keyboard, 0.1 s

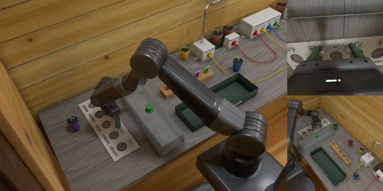R -213 1060 842, 0 100 0, 54 0 -84, 93. Base. Camera 1077, -4 73 68, 100 6 0

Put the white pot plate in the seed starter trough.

> r11 x10
